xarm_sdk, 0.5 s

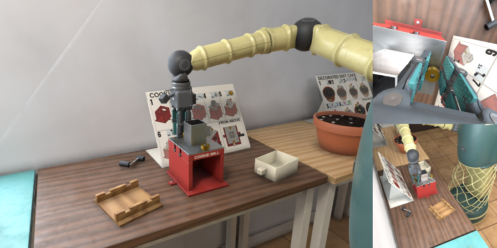R 741 20 157, 0 0 -100, 93 -36 0, 27. Base. Camera 57 620 469, 71 -64 -30, -67 -74 -1
arm.set_servo_cartesian([741.1, 20.3, 157.1, -179.8, 0.3, 69.0])
arm.set_gripper_position(204)
base.move(0.0, 0.0, 0.0)

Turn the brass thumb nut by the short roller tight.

arm.set_servo_cartesian([746.8, 15.3, 156.8, -179.8, 0.2, 38.7])
arm.set_gripper_position(159)
